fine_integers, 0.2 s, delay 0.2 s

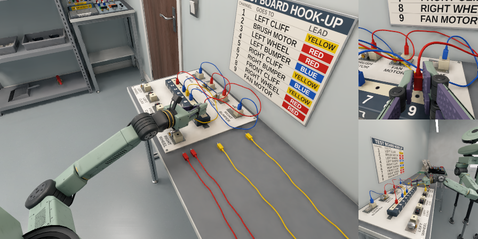R 797 262 81, 98 -2 -20, -2 -100 0, 12. Base. Camera 337 -190 593, 46 59 -66, 77 -64 -4
79724,26247,8123,24199,-239,19758,1187,0,0,0

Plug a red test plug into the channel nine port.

79687,26218,6945,24196,-227,19751,2,1,1,0
